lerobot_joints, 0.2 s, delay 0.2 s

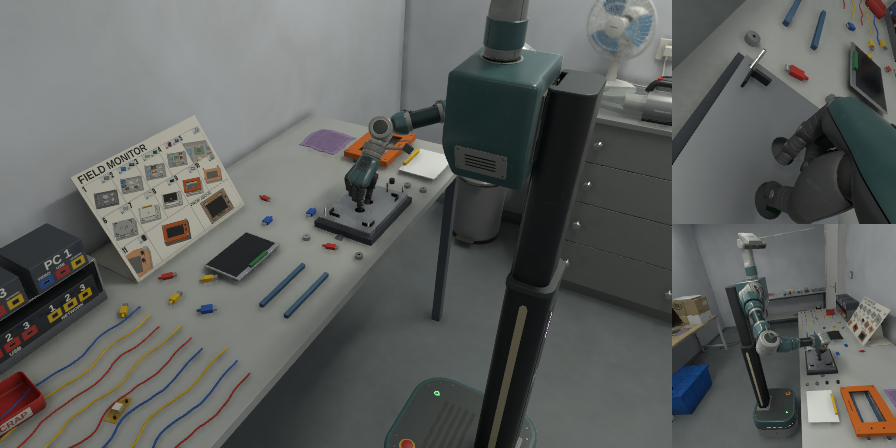R joints 28 54 -54 95 94 -56 -70, 429 -160 837, 1 5 -100, 5 100 5, 7, tips 15 31 124, 15 61 126, 6 44 68, -10 40 60, -21 40 54. Torso joints 802. Base. Camera -234 1048 1715, 44 -70 -57, -85 -52 -2
{"j1.pos": 28.3, "j2.pos": 53.6, "j3.pos": -53.6, "j4.pos": 94.6, "j5.pos": 93.7, "j6.pos": -55.9, "j7.pos": -69.8, "grip.pos": 7, "thumb_x.pos": 14.9, "thumb_y.pos": 30.6, "thumb_z.pos": 124.4, "index_x.pos": 15.4, "index_y.pos": 61.2, "index_z.pos": 125.6, "middle_x.pos": 6.5, "middle_y.pos": 43.8, "middle_z.pos": 68.0, "ring_x.pos": -9.8, "ring_y.pos": 40.0, "ring_z.pos": 59.8, "little_x.pos": -21.1, "little_y.pos": 39.7, "little_z.pos": 54.2, "t1.pos": 801.5, "forward.pos": 0.0, "left.pos": 0.0, "turn_left.pos": 0.0}

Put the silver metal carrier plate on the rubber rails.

{"j1.pos": 29.3, "j2.pos": 55.0, "j3.pos": -52.9, "j4.pos": 97.4, "j5.pos": 93.9, "j6.pos": -57.1, "j7.pos": -67.3, "grip.pos": 0, "thumb_x.pos": 15.0, "thumb_y.pos": 38.2, "thumb_z.pos": 122.6, "index_x.pos": 16.2, "index_y.pos": 54.6, "index_z.pos": 123.4, "middle_x.pos": 6.5, "middle_y.pos": 43.8, "middle_z.pos": 65.0, "ring_x.pos": -9.8, "ring_y.pos": 40.1, "ring_z.pos": 58.4, "little_x.pos": -21.1, "little_y.pos": 40.6, "little_z.pos": 52.2, "t1.pos": 801.6, "forward.pos": 0.0, "left.pos": -0.1, "turn_left.pos": 0.0}
